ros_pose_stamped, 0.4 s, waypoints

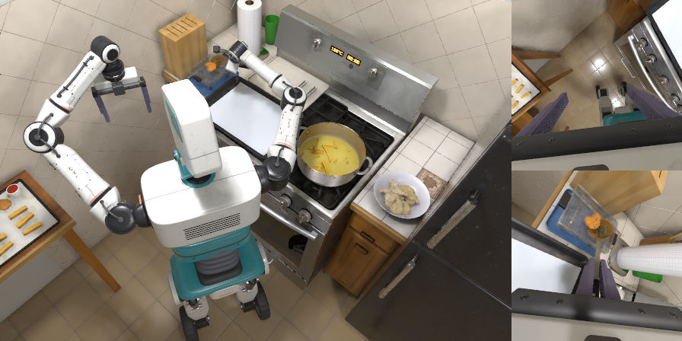R 747 -316 1080, 63 -9 -77, 60 -57 56, 11. L 411 157 1261, 0 0 -100, 0 -100 0, 128. Base. Camera -571 71 2227, 53 -21 -82, -33 -94 2
right_pose: {position: {x: 0.7470, y: -0.3157, z: 1.0798}, orientation: {x: 0.841, y: 0.421, z: 0.280, w: 0.194}}
right_gripper: {position: 0.0114}
left_pose: {position: {x: 0.4112, y: 0.1569, z: 1.2612}, orientation: {x: -1.000, y: 0.000, z: 0.000, w: 0.000}}
left_gripper: {position: 0.1280}
base: {forward: 0.0000, left: 0.0000, turn_left: 0.000}

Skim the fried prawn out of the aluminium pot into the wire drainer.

right_pose: {position: {x: 0.7538, y: -0.3158, z: 1.0899}, orientation: {x: 0.776, y: 0.502, z: 0.254, w: 0.287}}
right_gripper: {position: 0.0002}
left_pose: {position: {x: 0.4114, y: 0.1567, z: 1.2613}, orientation: {x: -1.000, y: 0.000, z: 0.000, w: 0.000}}
base: {forward: 0.0001, left: 0.0000, turn_left: 0.000}
